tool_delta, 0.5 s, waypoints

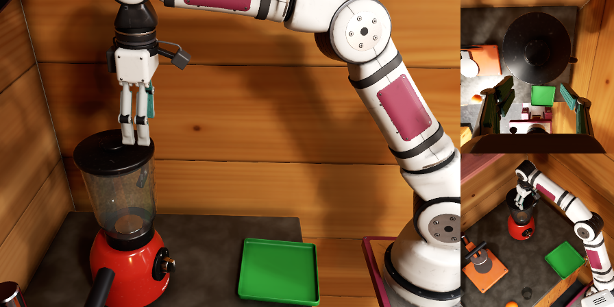R -156 363 662, -5 100 2, 7 -1 100, 85. Camera 782, 0 54 84, 100 0 0

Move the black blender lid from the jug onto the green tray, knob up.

R555501514499501500500
